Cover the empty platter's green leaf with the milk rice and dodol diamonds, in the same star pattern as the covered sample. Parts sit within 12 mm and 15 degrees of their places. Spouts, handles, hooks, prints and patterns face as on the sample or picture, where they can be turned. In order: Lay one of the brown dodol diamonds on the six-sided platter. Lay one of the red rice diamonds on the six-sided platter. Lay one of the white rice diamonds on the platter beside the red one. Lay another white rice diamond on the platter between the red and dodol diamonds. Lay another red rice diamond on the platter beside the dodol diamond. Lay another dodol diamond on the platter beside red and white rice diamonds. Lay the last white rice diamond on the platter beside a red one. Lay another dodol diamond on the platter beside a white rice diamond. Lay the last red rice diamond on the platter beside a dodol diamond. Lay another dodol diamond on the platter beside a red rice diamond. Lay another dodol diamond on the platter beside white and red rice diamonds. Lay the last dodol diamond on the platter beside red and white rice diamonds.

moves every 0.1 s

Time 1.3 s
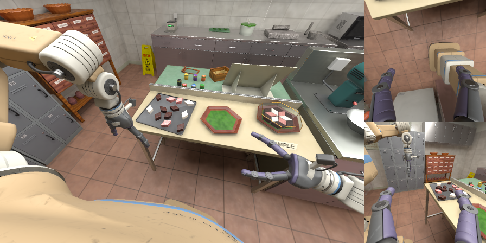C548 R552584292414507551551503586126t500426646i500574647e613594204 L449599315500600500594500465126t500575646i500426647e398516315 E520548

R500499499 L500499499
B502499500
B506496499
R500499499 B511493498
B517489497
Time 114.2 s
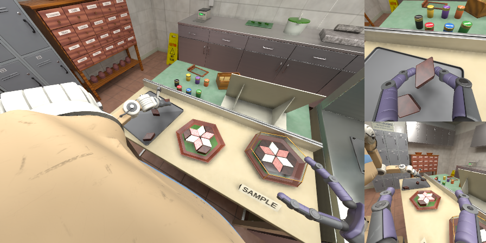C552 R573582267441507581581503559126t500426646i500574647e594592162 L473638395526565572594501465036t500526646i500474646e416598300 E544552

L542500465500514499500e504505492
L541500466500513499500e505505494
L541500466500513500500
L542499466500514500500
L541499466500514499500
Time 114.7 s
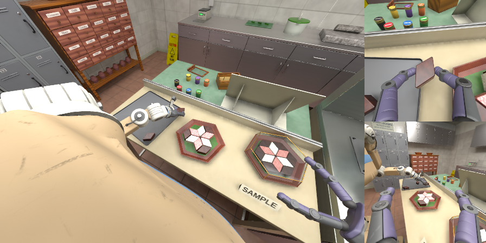C552 R573582267441507581581503559126t500426646i500574647e593592162 L497639376544565563582501442036t500526646i500474646e420601296 E544552

L540499467500513499500
L536500470500512500500e511505501
L530500475500510500500
L521499482500508500500
L514499488500505499500
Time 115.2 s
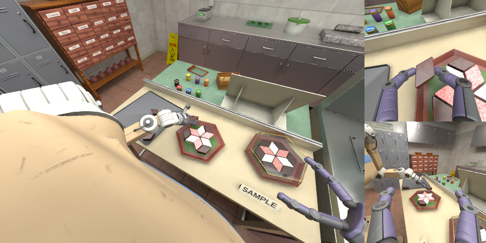C552 R573582267441507581581503558126t500426646i500574647e593592162 L515640362555565553569501427036t500526646i500474646e425604295 E544552

L507499493500503499500
hold
hold
hold
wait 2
L498499500
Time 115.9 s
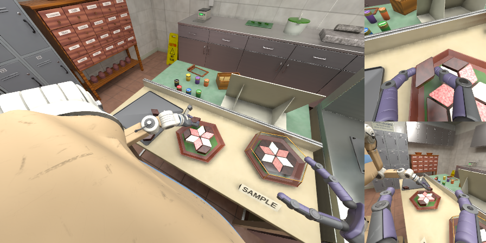C552 R573582267441507581581503558126t500426646i500574647e593592162 L517640360557564551567500426036t500526646i500474646e426604295 E544552

hold
hold
L499498500
hold
L499499500
L499504499
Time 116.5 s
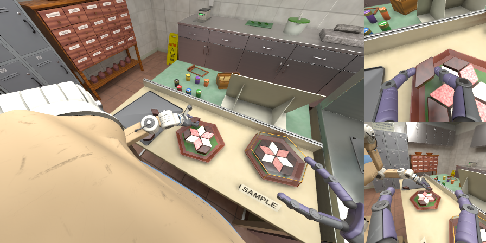C552 R573582267441507581581503558126t500426646i500574647e593592162 L517640361557564551567500426036t500526646i500474646e426604295 E544552

L499510499
L499515499
L499517499
L500515499
L500510500t500496499i500505499
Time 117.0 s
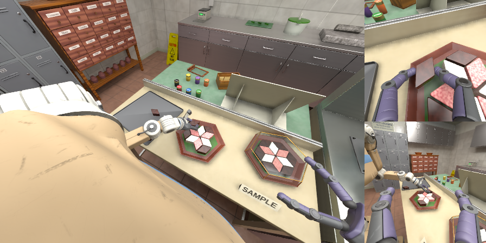C552 R573582267441507581581503558126t500426646i500574647e593592162 L517649360557564551567500426036t500526646i500474646e427605293 E544552

L499505500t500499500i500502500
L499500499t500501500i500499500
Lt500503500i500497500
Lt500504500i500496500
hold
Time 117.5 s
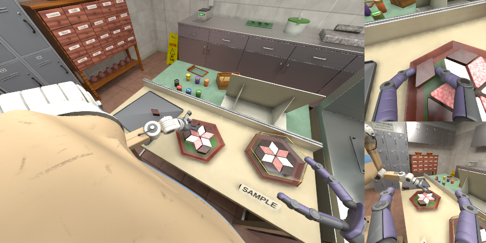C552 R573582267441507581581503559126t500426646i500574647e593592162 L517649360557564551567500426043t500530646i500470647e427605293 E544552

Lt500502500i500499500
hold
L499498500499500500500t500503500i500498500
L499495500495500496500
L499492501491500491500i500498500
L501492503489500490500
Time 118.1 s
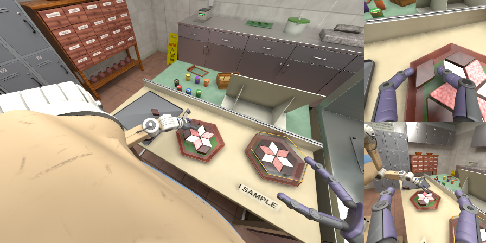C552 R573582267441507581581503559126t500426646i500574647e593592162 L517648361561564547567491426049t500533646i500468646e426604294 E544552

L503494504489500490500i500499500
L504496499493500494500
L504498493e500499501
L504499489
L504499488
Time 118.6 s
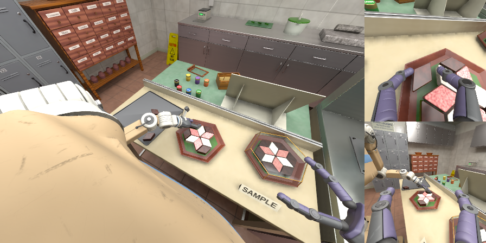C552 R573582267441507581581503559126t500426646i500574647e593592162 L519647359567563540565477428050t500534646i500467646e427604296 E544552

L504499489
L503500491
L502499494
hold
hold
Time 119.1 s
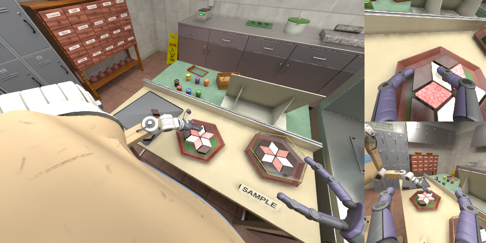C552 R573582267441507581581503559126t500426646i500574647e593592162 L521647355566563540565477428050t500534646i500467646e427605294 E544552

hold
L498492501502500501500
L495485502503499503500
L486482505504493504500
L477483509505488504500
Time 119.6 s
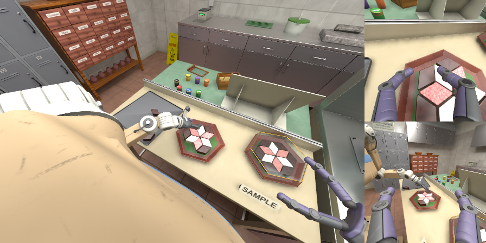C552 R573582267441507581581503559126t500426646i500574647e593592162 L517641357561564548571483431050t500534646i500467646e426604293 E544552

L471488511504484504500
L470493511503482503500
L470497511502482502500e503503481
L469499511501481502500e506503484
L469500511501481502500
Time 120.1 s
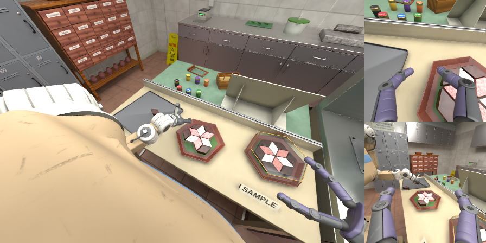C552 R573582267441507581581503559126t500426646i500574647e593592162 L501639364539564566590489457050t500534646i500467646e426605283 E544552

L469500511501481502500
L469500512501480503500
L469500512501480503500
L468501511501481503500
L468501511501481503500
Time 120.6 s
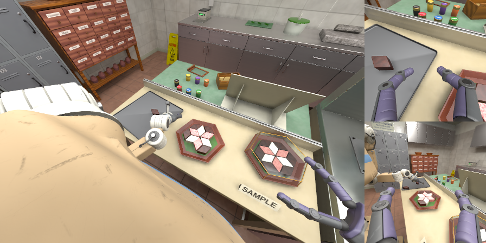C552 R573583267441507581581503558126t500426646i500574647e593592162 L483639371512564576599493490050t500534646i500467646e435608278 E544552

L469501512500481503500
L469501512500481503500e527504510
L469501512500481503500e525503513
L469500512500480503500e531502511
L470500512500480503500e538500507
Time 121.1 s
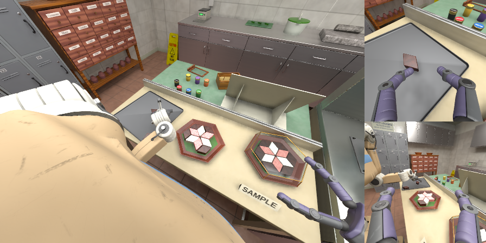C552 R573582267442507581581503558126t500426646i500574647e593592162 L467640377483564575597497524050t500534646i500467646e448610281 E544552

L471500511500482503500e540498507
L476500509499485502500e534497507
L483500506499489501500e527497507
L490499503500494501500e516498504
Le506499502
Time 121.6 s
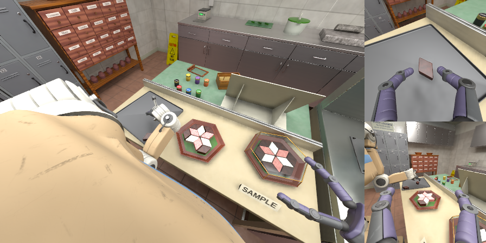C552 R573582267441507581581503558126t500426646i500574647e593592162 L457640381467564569590500543050t500534646i500467646e462609284 E544552

hold
hold
L497504505
L495510511500501500500
L493515513
L492519512500502500500
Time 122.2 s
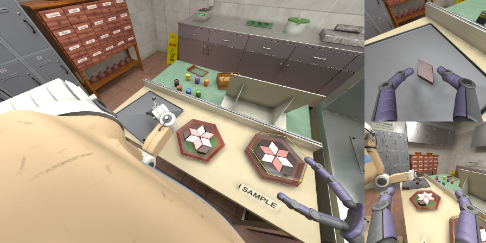C552 R573582267441507581581503558126t500426646i500574647e593592162 L455644385467564569590501543050t500534646i500467646e460609286 E544552

L495517507
L498514502
hold
L500501499
hold
